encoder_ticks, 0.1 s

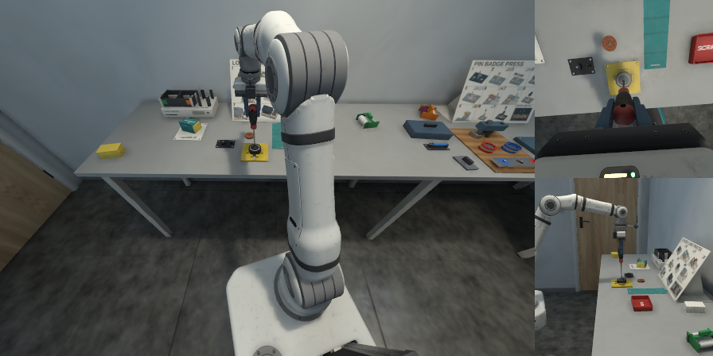R joints 1 22 80 0 77 -163, 619 -9 206, 2 0 -100, -32 -95 -1, 31. Torso joints 339. Base. Camera -3 127 567, 62 -19 -76, -30 -95 0
2059,2297,2956,2049,2925,198,31,339,0,0,2048

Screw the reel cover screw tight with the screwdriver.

2059,2294,2964,2052,2917,333,0,339,0,0,2048
